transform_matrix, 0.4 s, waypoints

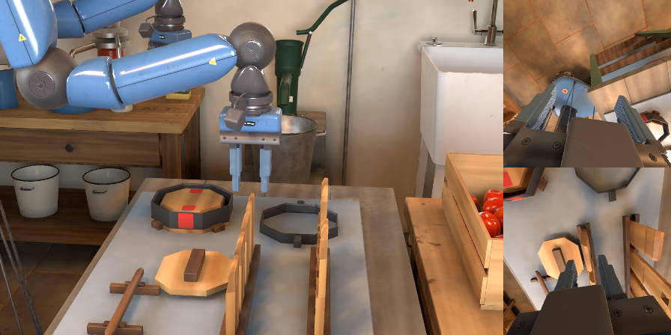R 439 -417 166, 0 0 -100, 82 -57 0, 36. L 545 157 202, 0 0 -100, 34 -94 0, 94. Base. Camera -122 -1425 603, 46 82 -34, 88 -48 1
right matrix: 0.567 0.824 0.001 0.439 0.824 -0.567 -0.004 -0.417 -0.002 0.003 -1.000 0.166; gripper: 0.036
left matrix: 0.939 0.343 -0.005 0.545 0.343 -0.939 0.000 0.157 -0.005 -0.002 -1.000 0.202; gripper: 0.094
base: 0.000 0.000 0.000

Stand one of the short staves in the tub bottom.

right matrix: 0.564 0.826 -0.005 0.438 0.826 -0.564 0.002 -0.417 -0.001 -0.005 -1.000 0.139
left matrix: 0.940 0.342 -0.004 0.545 0.342 -0.940 0.000 0.157 -0.004 -0.002 -1.000 0.203
